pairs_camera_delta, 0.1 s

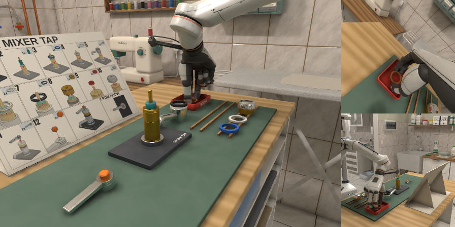R 73 -55 885, 2 94 35, 30 -34 89, 45, tips 21 32 176, 34 98 178, 9 99 178, -14 61 79, -31 59 72. Camera 296, -2 -94 -35

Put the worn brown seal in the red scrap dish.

position x=+0 y=+1 z=+0 rotation rx=-0.1 ry=+0.1 rz=+0.0 grip=-1 thumb thumb_x=+0 thumb_y=-1 thumb_z=+0 index index_x=+0 index_y=+1 index_z=+0 middle middle_x=+0 middle_y=+1 middle_z=+0 ring ring_x=+0 ring_y=+0 ring_z=+0 little little_x=+1 little_y=+0 little_z=+0
